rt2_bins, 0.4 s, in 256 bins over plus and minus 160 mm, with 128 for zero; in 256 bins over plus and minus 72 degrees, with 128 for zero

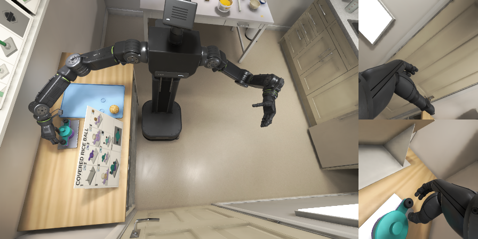R 427 -640 125, -1 0 -100, 99 13 0, 41, tips 12 13 104, 20 66 105, 6 66 106, -9 34 55, -18 33 50. L 449 367 523, 48 -88 -2, -86 -47 20, 81, tips 13 10 103, 18 -89 104, 3 -89 105, -11 -90 102, -24 -88 86. Base. Camera 730 -113 1161, -37 16 -92, 5 99 15

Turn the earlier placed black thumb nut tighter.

0 135 129 105 128 129 137 124 128 128 128 128 128 128 128 128 128 128 128 128 128 128 128 128 128 128 128 128 128 0 128 128 128 128 128 128 128 128 128 128 128 128 128 128 128 128 128 128
